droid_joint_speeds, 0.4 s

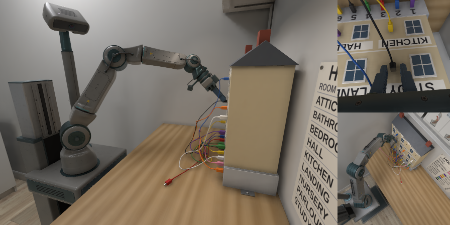R joints -52 28 -27 75 -13 42 38, 669 312 1116, 69 1 -73, -1 100 0, 23. Torso joints 435. Base. Camera 680 -521 1268, -31 91 -26, 95 32 -2

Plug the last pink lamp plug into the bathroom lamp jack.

[-0.13, -0.14, -0.05, 0.12, -0.09, 0.04, 0.08, 0.79, 0.000, 0.000, 0.000, 0.000]
